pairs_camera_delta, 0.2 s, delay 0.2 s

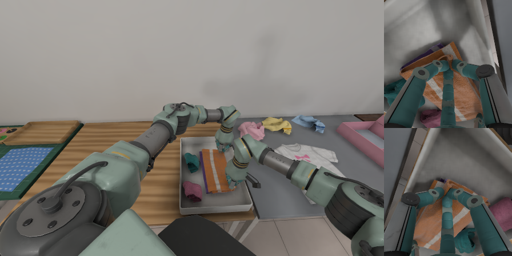R 176 250 648, -5 78 63, -99 2 -11, 1, tips 0 -16 147, 6 2 148, -3 0 148. L 160 123 804, -5 77 63, 99 -2 11, 1, tips 0 16 147, 7 -1 148, -3 -1 148. Base. Head 37 39. Camera 1440, 0 -77 -63

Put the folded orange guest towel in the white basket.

R: position x=+0 y=+4 z=+3 rotation rx=+0.0 ry=+1.2 rz=-1.5 grip=+16 thumb thumb_x=+0 thumb_y=+18 thumb_z=-10 index index_x=-25 index_y=-12 index_z=-18 middle middle_x=+25 middle_y=-13 middle_z=-20 | L: position x=+0 y=+4 z=+3 rotation rx=-0.1 ry=+1.8 rz=-1.5 grip=+16 thumb thumb_x=+0 thumb_y=-19 thumb_z=-10 index index_x=-25 index_y=+12 index_z=-18 middle middle_x=+25 middle_y=+14 middle_z=-20 | base forward=+0 left=+0 turn_left=+0.0 | head pan=-0.1 tilt=+0.0
